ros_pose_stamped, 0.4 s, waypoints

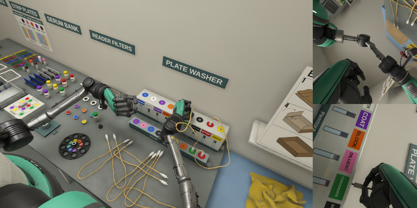R 673 -197 156, 77 -56 -31, 62 77 15, 0, tips 17 40 106, 19 55 109, 6 45 63, -10 43 56, -22 42 51. L 462 -37 279, 54 -84 10, 84 54 0, 6, tips 17 -32 106, 18 -62 108, 6 -44 74, -10 -40 66, -21 -39 59. Base. Camera 77 -306 754, 63 32 -70, 51 -86 7
right_pose: {position: {x: 0.6731, y: -0.1975, z: 0.1560}, orientation: {x: 0.314, y: 0.745, z: -0.137, w: 0.572}}
right_gripper: {position: 0.0000}
right_thumb: {thumb_x: 0.0172, thumb_y: 0.0401, thumb_z: 0.1065}
right_index: {index_x: 0.0186, index_y: 0.0552, index_z: 0.1089}
right_middle: {middle_x: 0.0064, middle_y: 0.0454, middle_z: 0.0626}
right_ring: {ring_x: -0.0104, ring_y: 0.0433, ring_z: 0.0558}
right_little: {little_x: -0.0220, little_y: 0.0417, little_z: 0.0511}
left_pose: {position: {x: 0.4623, y: -0.0372, z: 0.2793}, orientation: {x: 0.321, y: 0.590, z: -0.355, w: 0.650}}
left_gripper: {position: 0.0059}
left_thumb: {thumb_x: 0.0175, thumb_y: -0.0318, thumb_z: 0.1061}
left_index: {index_x: 0.0179, index_y: -0.0619, index_z: 0.1076}
left_middle: {middle_x: 0.0063, middle_y: -0.0436, middle_z: 0.0741}
left_ring: {ring_x: -0.0098, ring_y: -0.0399, ring_z: 0.0663}
left_little: {little_x: -0.0215, little_y: -0.0387, little_z: 0.0594}
base: {forward: 0.0000, left: 0.0000, turn_left: 0.000}

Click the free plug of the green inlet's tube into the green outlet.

right_pose: {position: {x: 0.6714, y: -0.1972, z: 0.1487}, orientation: {x: 0.313, y: 0.745, z: -0.138, w: 0.572}}
right_thumb: {thumb_x: 0.0201, thumb_y: 0.0566, thumb_z: 0.0955}
right_index: {index_x: 0.0225, index_y: 0.0382, index_z: 0.0969}
right_middle: {middle_x: 0.0064, middle_y: 0.0455, middle_z: 0.0626}
right_ring: {ring_x: -0.0105, ring_y: 0.0435, ring_z: 0.0554}
right_little: {little_x: -0.0213, little_y: 0.0409, little_z: 0.0514}
left_pose: {position: {x: 0.4622, y: -0.0371, z: 0.2793}, orientation: {x: 0.321, y: 0.590, z: -0.355, w: 0.650}}
left_thumb: {thumb_x: 0.0175, thumb_y: -0.0317, thumb_z: 0.1062}
left_index: {index_x: 0.0182, index_y: -0.0620, index_z: 0.1075}
left_middle: {middle_x: 0.0057, middle_y: -0.0436, middle_z: 0.0739}
left_ring: {ring_x: -0.0099, ring_y: -0.0395, ring_z: 0.0661}
left_little: {little_x: -0.0213, little_y: -0.0386, little_z: 0.0594}
base: {forward: 0.0000, left: -0.0001, turn_left: 0.000}
